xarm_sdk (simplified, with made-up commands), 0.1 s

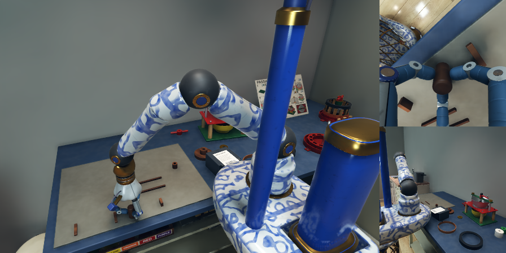R 211 464 29, 0 0 -100, 94 35 0, 25, tips 0 -21 133, 17 10 133, -18 10 133. Base. Camera -415 500 686, 82 -34 -47, -39 -92 0
arm.set_servo_cartesian([210.9, 463.9, 29.2, 179.9, 0.2, 110.5])
arm.set_gripper_position(149)
arm.move_thumb(0.0, -20.8, 132.5)
arm.move_index(17.1, 10.2, 132.8)
arm.move_middle(-18.0, 10.1, 132.6)
base.move(0.0, 0.0, 0.0)

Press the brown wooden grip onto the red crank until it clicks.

arm.set_gripper_position(47)
arm.move_thumb(0.0, -18.6, 132.5)
arm.move_index(13.1, 7.2, 132.8)
arm.move_middle(-14.0, 8.1, 132.6)
